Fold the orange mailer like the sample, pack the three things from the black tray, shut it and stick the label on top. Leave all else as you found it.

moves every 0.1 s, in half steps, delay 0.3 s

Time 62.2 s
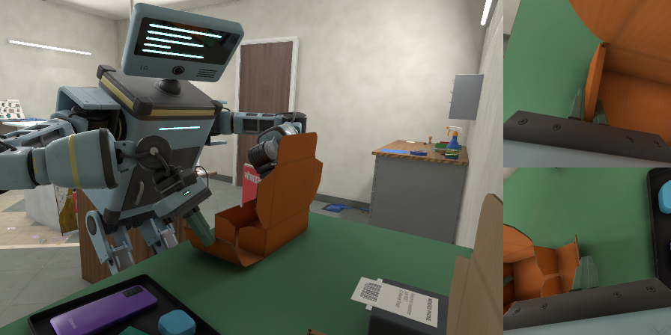C511 R480571405555583492446528420000e375533392 L531585479541587473444500417009e539518562

R501500498500500500540
R502502501500500500540
R502502501500500500540
R502502501500498500527
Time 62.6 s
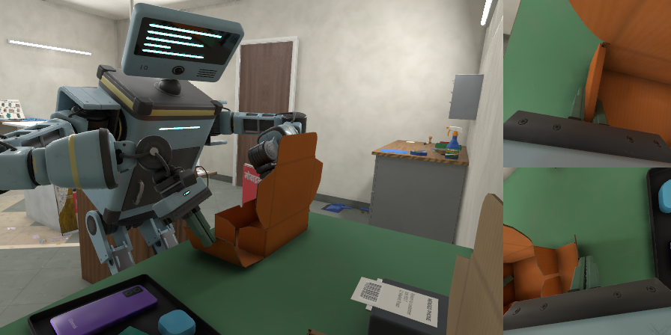C511 R480571405555583492446528421023e375533392 L531585479541587473444500417009e539518562

hold
hold
R502496501506500497500
R502486501520500488500
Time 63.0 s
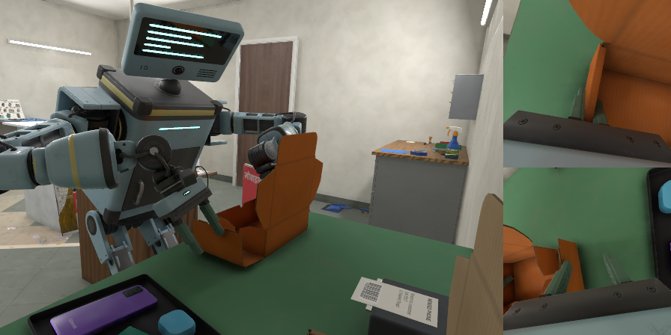C511 R480571405555583492446528420064e375533392 L531585479541587473444500417009e539518562

R512480516528500481500
R529480543529500479500
R542490561529500479500e513514500
R545506565531500480500e520518501
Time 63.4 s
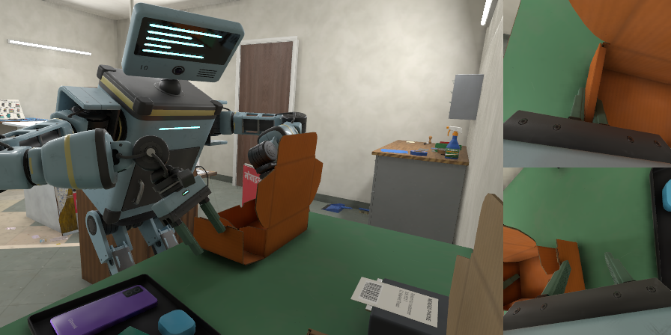C511 R481569406560580500448539424064e372533392 L531585479541587473444500417009e539518562

R541514559525500484500
R535514548511500492500
R529510543499500502500
R524504536485498510500
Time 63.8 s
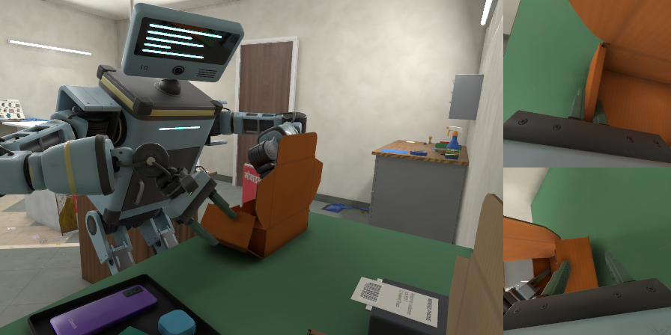C511 R489568418571568516456562435064e375537392 L531585479541587473444500417009e539518562

R524500536477498517500
R529496543472500519500
R529496543469500520500
R523500533468500521500
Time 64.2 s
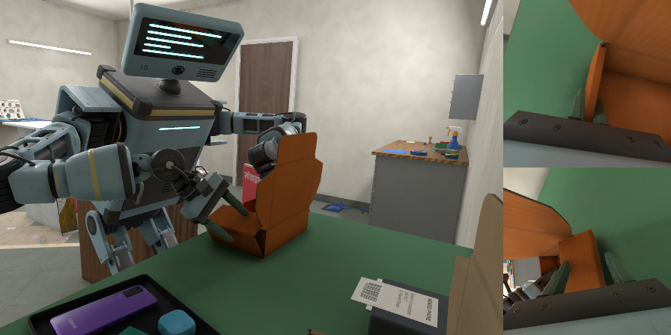C511 R495569427569571513454558432064e388539393 L531585479541587473444500417009e539518562

R516508520470500522500
R510518510471500521500
R505528503469500520500e559484518
R502534501469500520500
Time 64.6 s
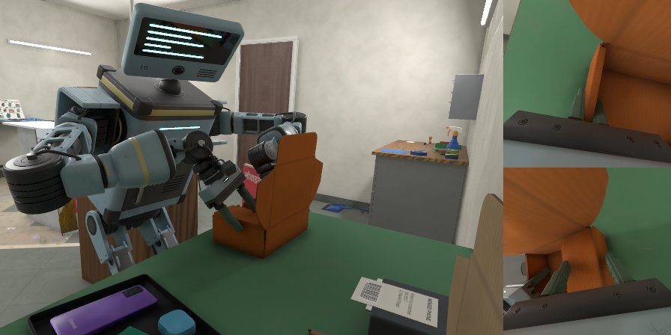C511 R501569436556583494447530421064e408537396 L531585479541587473444500417009e539518562

R501528498477500517500
R499516497
hold
R499502497500500500500
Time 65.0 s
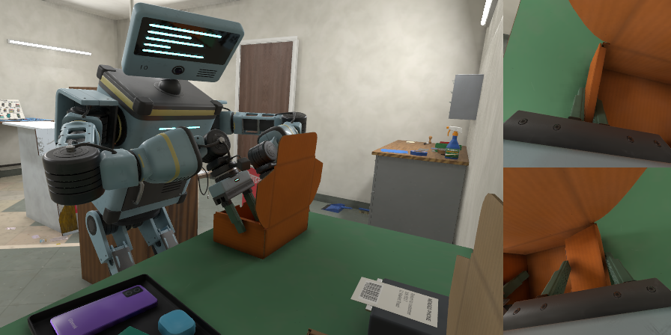C511 R502575437544586475444505417064e419535400 L531585479541587473444500417009e539518562

hold
R499504497499500502472
R494512490496500503500
R491522484495500504500
